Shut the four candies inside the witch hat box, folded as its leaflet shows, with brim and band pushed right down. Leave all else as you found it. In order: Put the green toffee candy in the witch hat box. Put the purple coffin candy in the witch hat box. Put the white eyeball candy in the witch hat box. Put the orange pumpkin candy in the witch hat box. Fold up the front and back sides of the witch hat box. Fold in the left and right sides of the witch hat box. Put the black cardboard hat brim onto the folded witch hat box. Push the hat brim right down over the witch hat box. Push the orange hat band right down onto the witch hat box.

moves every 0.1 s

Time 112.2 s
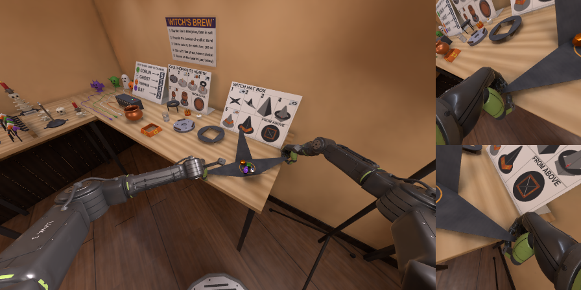C542 R588647382485599497477500597000t518536605i519555607m506543573r490540565l479539559e609582286 L484646357515599503523500403000t518465606i518443608m506457574r491459566l479461560e414590294 E497541

Rt499501501i499502501m500500502r500500501l500500502 Lt500499499i500502499m500500499l500500499
Rt500501501i500499500m500501500l500500501 Lt500498500i500501500m499500500l501500500
Ri500502501m500500501r500500501 Lt500500499i500502499m500500499
Lt500499500i500499500m500500501
Lt500499500
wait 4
R499498498 L498499500
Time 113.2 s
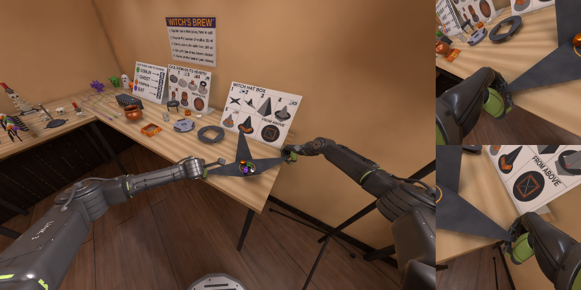C542 R588647382485599497477500597000t518537606i519557608m506543574r490540566l479539560e609582286 L484646357515599503523500403000t518462606i519443608m506457575r491459566l479461560e414590294 E497541

hold
hold
hold
R500496495500501500500 L500497501500501500500
R501493492500503500500 L500494502500502499500
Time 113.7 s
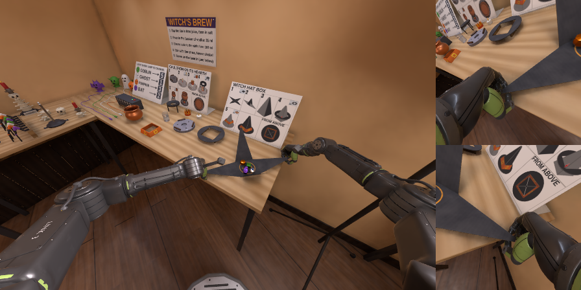C542 R588646381485599497478500598000t518537606i519557608m506543574r490540566l479539560e610581286 L483646358515599503522500402000t518462606i519443608m506457575r491459566l479461560e414590294 E497541

R500489493499502502500 L501489502501502498500
R498486496499501504500 L501486500501501496500
R496482498499500506500 L501483500501500494500
R495480498499500507500 L502482500502500493500
R494479498499500508500 L504480500502500492500e493494499
